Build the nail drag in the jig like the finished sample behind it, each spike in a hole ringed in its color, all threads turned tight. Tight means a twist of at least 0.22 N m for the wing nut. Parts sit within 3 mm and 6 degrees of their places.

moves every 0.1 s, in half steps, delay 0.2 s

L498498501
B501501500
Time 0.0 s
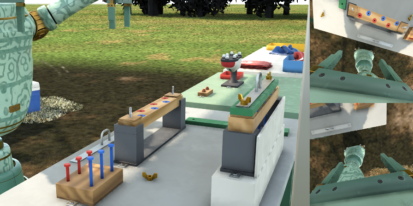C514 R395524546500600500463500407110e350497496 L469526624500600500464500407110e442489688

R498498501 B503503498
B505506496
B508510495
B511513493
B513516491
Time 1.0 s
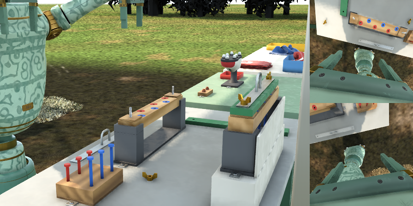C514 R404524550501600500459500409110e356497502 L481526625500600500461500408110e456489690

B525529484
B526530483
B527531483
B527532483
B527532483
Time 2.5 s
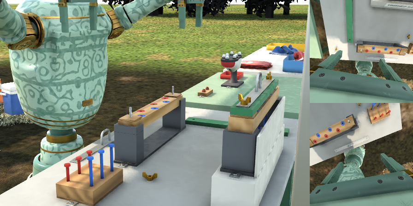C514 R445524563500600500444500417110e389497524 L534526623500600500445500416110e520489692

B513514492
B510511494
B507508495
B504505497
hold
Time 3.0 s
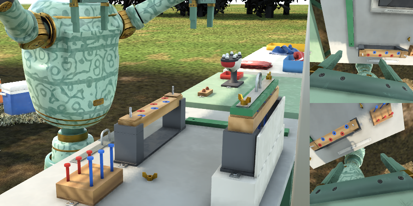C514 R452524565500600500442500419110e395497528 L543526622500600500443500418110e532489692

hold
R498502497500502500500 L500502500
R501518487500510500500 L513518505500498500500
R503538473500522500491 L527540510500496500500
R503554459500530500500 L542562514500492500500
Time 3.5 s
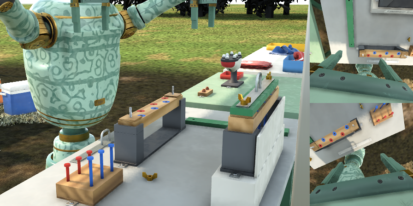C514 R453525565500600500440500420110e396497528 L544526622500600500442500418110e534489691

R502560452500534500479 L552576517500490500500
R503562449500536500500 L554584518500490500500
R504562448500538500488 L556584519500490500500
R504560448500538500500 L557584518499490498500
R503560446500536500488 L557584518499490498500
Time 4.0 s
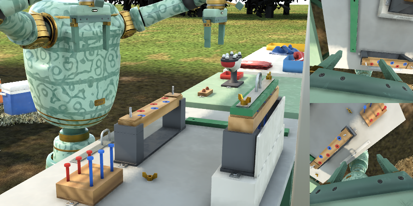C514 R454540553500600500420500440078e391507525 L556545626500600501449500414110e539500695

R503560446499536498500 L556582519498490501500
R505560445499536498488 L556584519500490500500
R505560445500536500500 L557582518499490498500
R503560446498538501487 L553578516499492498500
R504560448498538501500 L542562514499494498500
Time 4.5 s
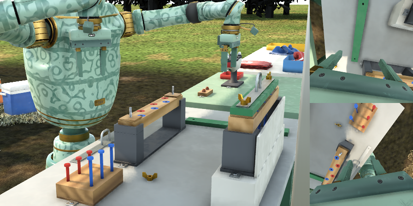C514 R455556538500600500405500470054e385516524 L571567632500600501457500410110e543514698

R504562448499536498496 L529542509
R503564449499536498500 L515520504
R502566452500536500500
R503566456500536500500
R504568460499536498500 L498498501500498500500
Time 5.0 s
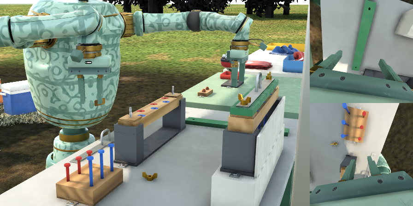C514 R456573524500600500400500503037e383523523 L579580634500600500460500408110e544523697

R503572466499538498500
R503572473500536500500 L498498501500500500500
R501562484500528500500
R501548494499518498500
R500528500
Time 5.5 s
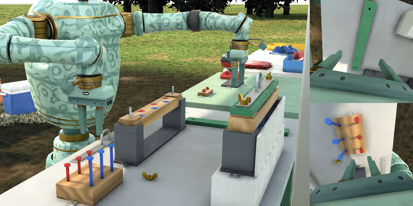C514 R457590515500600501406499533037e385531523 L579579634500600500461500408110e544523697

hold
R500498500500500500500
hold
hold
hold
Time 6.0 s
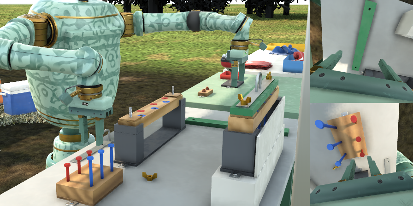C514 R457597514500600500409500541037e385533523 L579579634500600500460500408110e544523697

hold
R500498503
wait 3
R492512496
R487524492
R489530491
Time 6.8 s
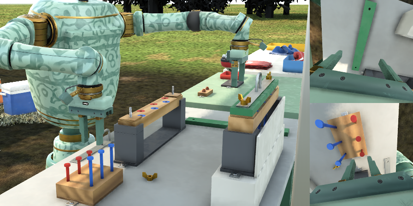C514 R457597515500600500409500541037e385533523 L579579634500600500460500408110e544523697

R494528495
R496516498
hold
hold
hold
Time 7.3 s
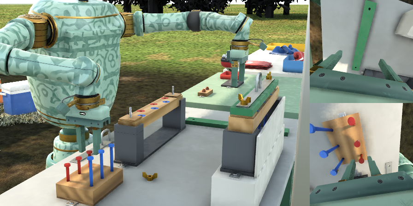C514 R455603513500600500409500541037e384535524 L579579634500600500460500408110e544523697

R500500500500500500464
hold
hold
hold
R498484501
R498460501
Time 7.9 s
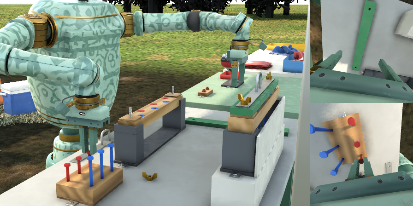C514 R455603513500600500409500541015e384535524 L579579634500600500460500408110e544523697

R501438504
R503422508
R508418521
R518420539
R526426557
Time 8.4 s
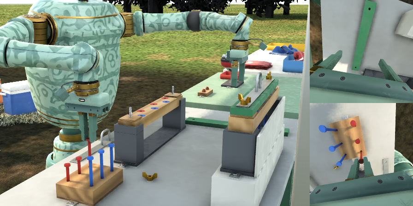C514 R455592514500600500409500541015e383532524 L579579634500600500460500408110e544523697

R534434572
R538444581
R542452586
R543460587500500500500
R547466590
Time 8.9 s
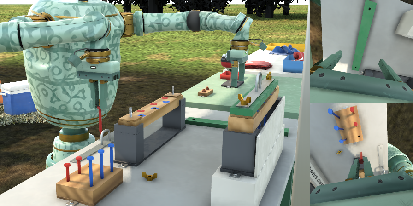C514 R462574529500600500409500541015e390526523 L579579634500600500460500408110e544523697

R547472590
R548476591
R548482591
R551488592
R548498584500500500500
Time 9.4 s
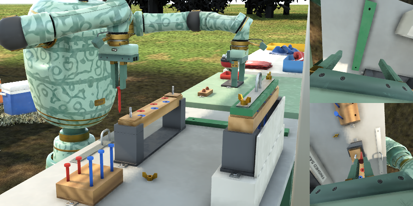C514 R473566550500600500409500541015e409522524 L579579634500600500460500408110e544523697

R539506568
R528514549
R514520527
R506518513
R501510504
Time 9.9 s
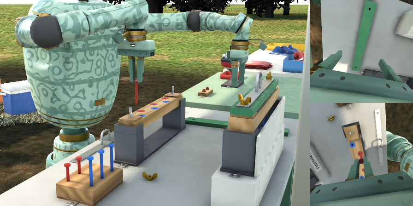C514 R486566572500600499409500541015e428523530 L579579634500600500460500408110e544523697

hold
hold
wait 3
R499498498
hold
hold
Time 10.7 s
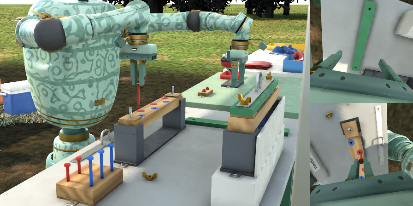C514 R487568574500600500409500541015e429524530 L579579634500600500460500408110e544523697

hold
R507504503502500499500
R514512502
R511530502503500500500
R506548501
R500568500
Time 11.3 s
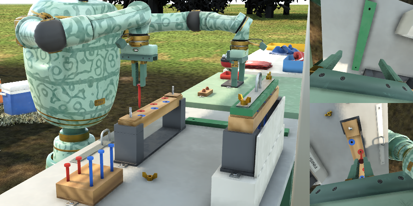C514 R488569573501600501409500541015e430525531 L579579634500600500460500408110e544523697

R500580500
R500570500e494548502
R500550500
R498524501
hold
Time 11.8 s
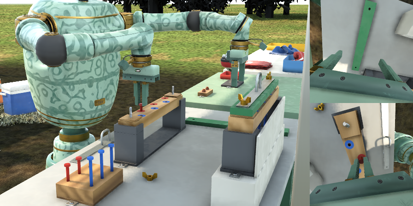C514 R489585573500600501409499541015e430536531 L579579634500600500460500408110e544523697

hold
hold
hold
R500498500500500500510
R500498500500500500506
R498496501
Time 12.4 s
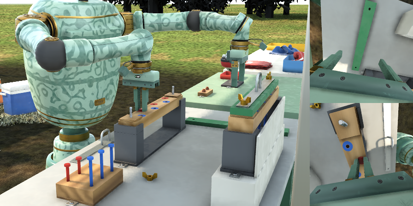C514 R489590573500600501409500541015e429538531 L579579634500600500460500408110e544523697

R494484499
R491470494
R477464485
R462466471500500500504
R444474452
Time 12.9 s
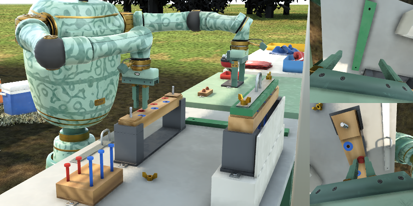C514 R489588573500600501409500541021e428536531 L579579634500600500460500408110e544523697

R435480433498500501503
R436486420
R446494413500500500504
R455502406
R465510402498500501504
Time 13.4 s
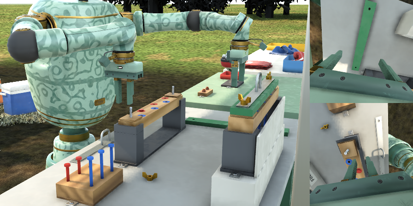C514 R475580559500600501409500541028e411531524 L579579634500600500460500408110e544523697

R478514400
R487518399
R497522399
R505526400
R512530403
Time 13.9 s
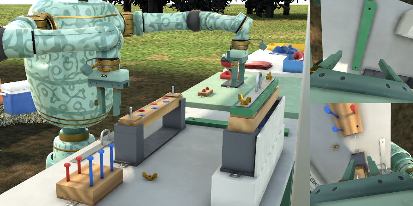C514 R467583533500600501409500541036e395529523 L579579634500600500460500408110e544523697

R517532410
R519530430
R515526452
R510528476
R506530491
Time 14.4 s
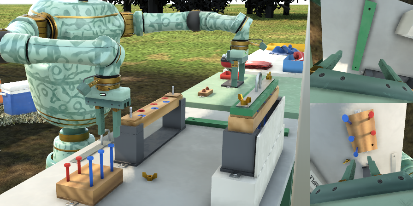C514 R469590511499600501409499541036e398531523 L579579634500600500460500408110e544523697

R503520500
R501506502499500498500
hold
hold
hold
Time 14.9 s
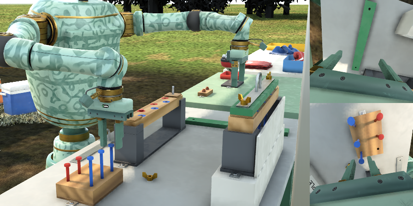C514 R471596506500600500409500541036e400534523 L579579634500600500460500408110e544523697

hold
R498500501500500500465
hold
hold
R500498500
R500484500
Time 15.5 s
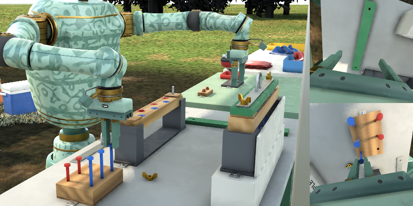C514 R471596506500600500409500541015e400534523 L579579634500600500460500408110e544523697

R500460500
R501432504
R503410508
R513402518
R524404534
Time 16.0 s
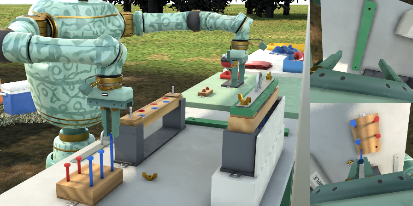C514 R471586506500600500409500541015e400531523 L579579634500600500460500408110e544523697

R533414553
R538426567
R537440579
R535452588e540484508
R535462593e543492509
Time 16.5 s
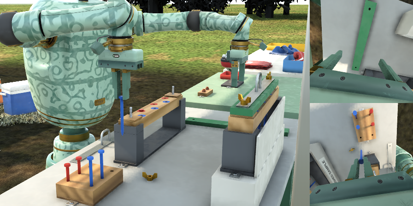C514 R479564518500600500409500541015e406520524 L579579634500600500460500408110e544523697

R530472597
R528480601
R521488603
R517500596
R511510578
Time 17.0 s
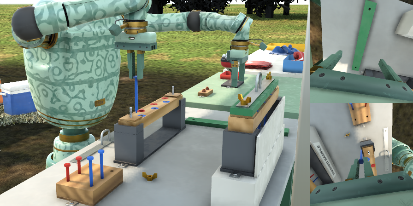C514 R487556543500600500409500541015e416517526 L579579634500600500460500408110e544523697

R507518554
R503522532
R499520516
hold
hold
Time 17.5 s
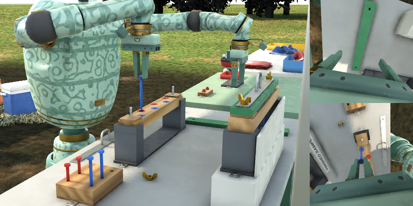C514 R490560559500600500409500541015e424519529 L579579634500600500460500408110e544523697

R500498500
hold
R501508502
R501526502
R501550502
R500570500
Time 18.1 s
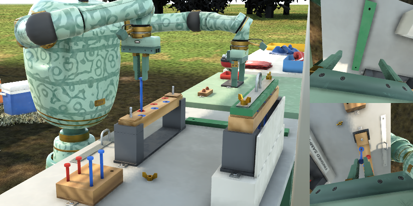C514 R490562559501600500409500541015e425520529 L579579634500600500460500408110e544523697

R499584498e497556500
R498592501e496560501
R498584501e497552502
R498562501e497538502
R500536500
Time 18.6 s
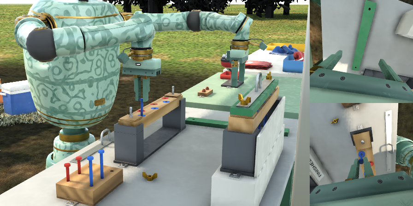C514 R490578559500600500409500541015e424532528 L579579634500600500460500408110e544523697

R500514500
hold
hold
R500498500500500500510
R500498500500500500506
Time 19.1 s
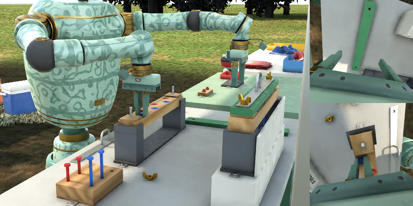C514 R490590559500600500409500541015e424538529 L579579634500600500460500408110e544523697

hold
hold
R498494501
R497476500
R494454495
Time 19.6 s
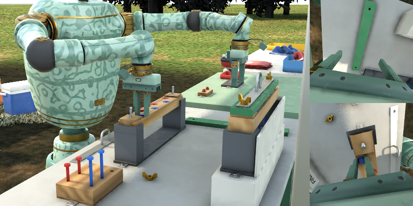C514 R490590559500600500409500541021e424537529 L579579634500600500460500408110e544523697

R486440483
R476440470498500501504
R465452454
R456468438500500500503
R445488426
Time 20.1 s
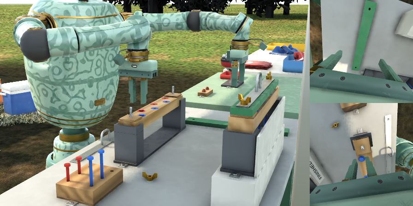C514 R487579556500600500409500541025e421531527 L579579634500600500460500408110e544523697

R439504418500500500504
R440516415
R441526417500500500503
R441534417
R443540420
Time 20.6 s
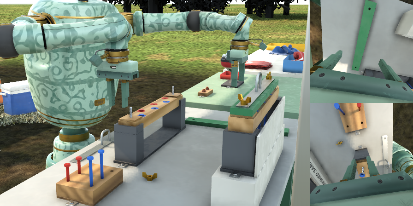C514 R472577534500600500409500541035e402528523 L579579634500600500460500408110e544523697

R446546421
R448548424
R449552426
R453556430
R459552443
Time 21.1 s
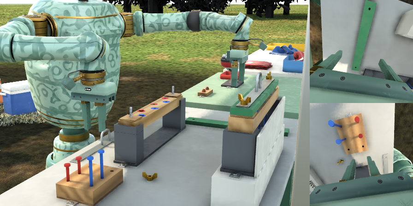C514 R458589513500600501409500541035e386531523 L579579634500600500460500408110e544523697

R471546459
R484540477
R494534492
R499520498
hold
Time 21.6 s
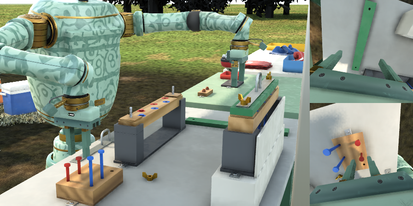C514 R450602501500600501409500540035e382534524 L579579634500600500460500408110e544523697

hold
hold
hold
R500498500500500500466
hold
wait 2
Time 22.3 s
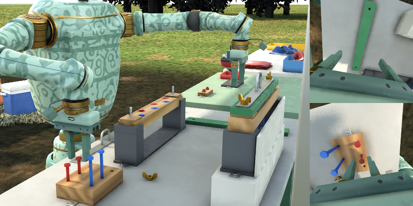C514 R450604501500600500409500540035e382535524 L579579634500600500460500408110e544523697

R500496503
R500472503
R498446501
R501430504
R505426514
R515426531
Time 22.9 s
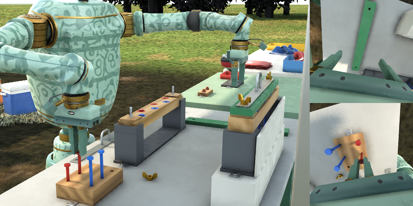C514 R450600501500600500409500540015e381533524 L579579634500600500460500408110e544523697

R526432550
R535438570
R541444581
R544452586
R547460590
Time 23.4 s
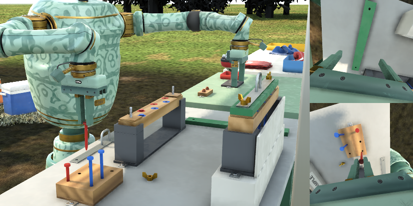C514 R455580512500600500409500541015e383528523 L579579634500600500460500408110e544523697

R547464594
R547468594
R548472596500500500500
R548476596
R548478596
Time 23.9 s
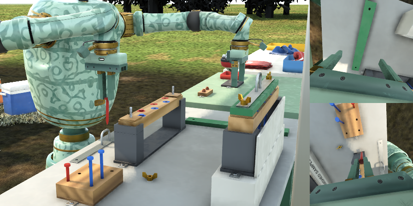C514 R466570533500600500409500541015e396525523 L579579634500600500460500408110e544523697

R551480596
R551484596
R551488596e592504530
R550492597e592506535
R550494597e589504542
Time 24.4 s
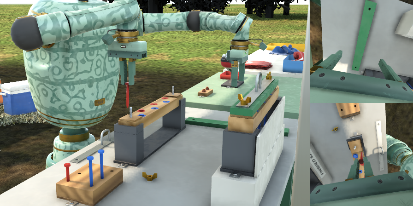C514 R479565558500600500409500541015e418523526 L579579634500600500460500408110e544523697

R550498597e585504547
R547504594e583506554
R541512581e566510548
R534516564e553514543
R522522541
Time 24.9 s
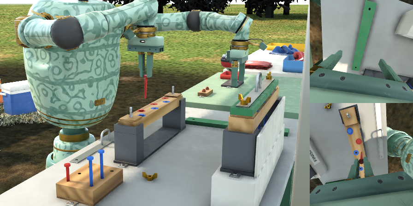C514 R494563586500600499409500541015e442524538 L579579634500600500460500408110e544523697

R511522522
R503514508
hold
R500500500501500502500
hold
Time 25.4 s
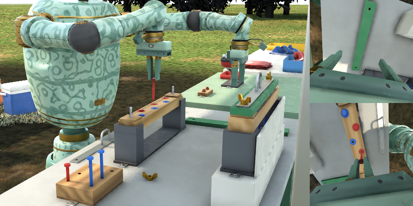C514 R499568596500600500409500541015e450527545 L579580634500600500460500408110e544523697

hold
R497518502499500496500
R495542503501500492500
R497572502
R500588500
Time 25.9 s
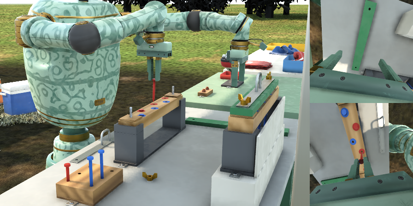C514 R500569596500600500409500541015e449528545 L579579634500600500460500408110e544523697

R500580500
R498556501
R498528501
R498508501
hold
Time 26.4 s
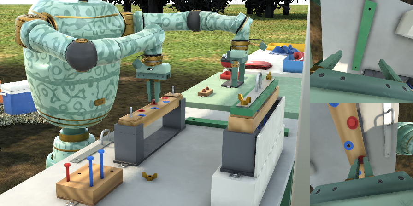C514 R499588596503600501409502541015e447541544 L579580634500600500460500408110e544523697

hold
R498500501500500500510
R498500501500500500506
hold
hold
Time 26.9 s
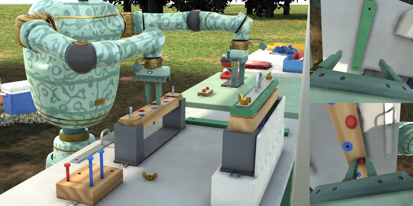C514 R499590596503600501409503541025e447541544 L579579634500600500460500408110e544523697

R498490497
R494476495e497494495
R481468484
R464472469
R447478447498500501503
R436482428
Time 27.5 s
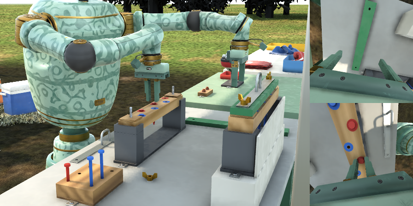C514 R498586595503600501409503541021e445540542 L579580634500600500460500408110e544523697

R431486414498500501504
R433492406
R438496402500500503503e399494459
R445500399
R450504396
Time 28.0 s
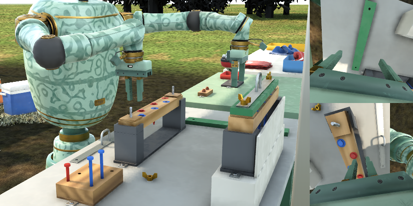C514 R484582578503600500409503541026e425536529 L579579634500600500460500408110e544523697

R455506392
R461506393498500501505
R467508391
R473510389
R479512387
